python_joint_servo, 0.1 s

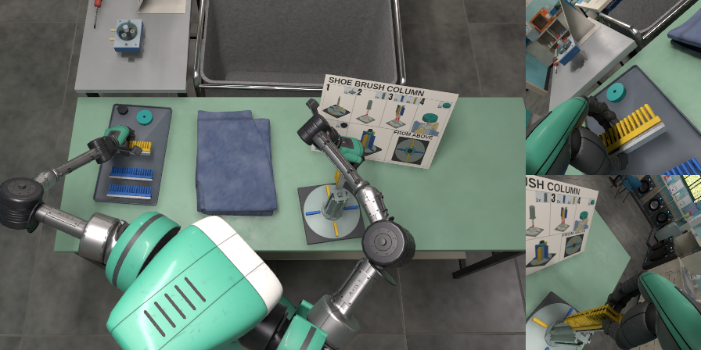R joints 119 14 -113 82 87 -103 108, 518 -93 328, -15 -13 -98, 62 -78 1, 9, tips 15 34 123, 23 58 125, 6 58 124, -10 43 56, -22 42 51. L joints 56 108 -95 106 45 -19 63, 316 582 77, 0 -1 -100, -90 -44 0, 38, tips 15 -21 124, 24 -74 125, 6 -74 125, -10 -41 57, -22 -41 52. Torso joints 331. Base. Camera -36 -137 1531, 32 17 -93, 50 -86 1
right.servo_j([2.076, 0.241, -1.975, 1.435, 1.515, -1.791, 1.882])
right.gripper.move(0.009)
right.move_thumb(0.015, 0.034, 0.123)
right.move_index(0.023, 0.058, 0.125)
right.move_middle(0.006, 0.058, 0.124)
right.move_ring(-0.010, 0.043, 0.056)
right.move_little(-0.022, 0.042, 0.051)
left.servo_j([0.975, 1.887, -1.656, 1.850, 0.781, -0.339, 1.105])
left.gripper.move(0.038)
left.move_thumb(0.015, -0.021, 0.124)
left.move_index(0.024, -0.074, 0.125)
left.move_middle(0.006, -0.074, 0.125)
left.move_ring(-0.010, -0.041, 0.057)
left.move_little(-0.022, -0.041, 0.052)
torso.move(0.331)
base.move(0.000, 0.000, 0.000)

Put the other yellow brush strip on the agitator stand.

right.servo_j([2.070, 0.240, -1.978, 1.435, 1.517, -1.789, 1.880])
right.gripper.move(0.000)
right.move_thumb(0.018, 0.059, 0.113)
right.move_index(0.021, 0.046, 0.120)
right.move_middle(0.005, 0.045, 0.118)
right.move_ring(-0.010, 0.042, 0.056)
left.servo_j([0.956, 1.888, -1.629, 1.862, 0.822, -0.344, 1.073])
left.gripper.move(0.022)
left.move_thumb(0.018, -0.048, 0.117)
left.move_index(0.022, -0.058, 0.122)
left.move_middle(0.006, -0.060, 0.121)
left.move_little(-0.021, -0.041, 0.051)
